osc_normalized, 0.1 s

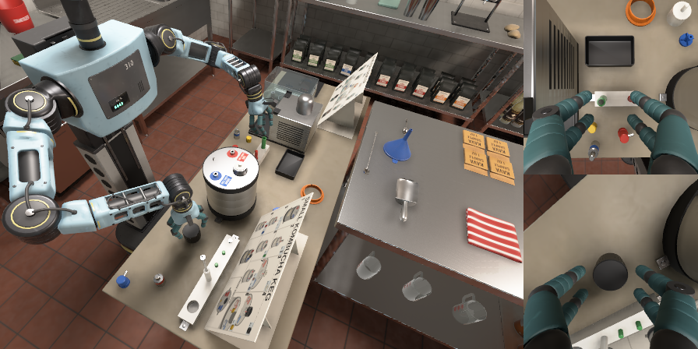R 425 -181 853, 0 1 -100, 54 84 1, 66, tips 19 -41 131, 19 41 131, -19 41 131, -19 -41 131. L 477 301 953, 34 0 -94, -1 -100 0, 50, tips 19 33 131, 19 -32 131, -19 -32 131, -19 32 131. Base. Camera 780 -489 1682, -22 59 -78, 90 42 7

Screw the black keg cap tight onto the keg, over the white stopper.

[-0.002, -0.002, -0.004, 0.000, 0.000, 0.000, -0.18, 0.000, 0.000, 0.000, 0.000, 0.000, 0.000, 0.000, 0.000, 0.000, 0.000, 0.000, 0.000, 0.000, 0.000, 0.000, 0.000, 0.000, 0.000, 0.11, 0.000, 0.000, 0.000, 0.000, 0.000, 0.000, 0.000, 0.000, 0.000, 0.000, 0.000, 0.000, 0.000, 0.000, 0.000]
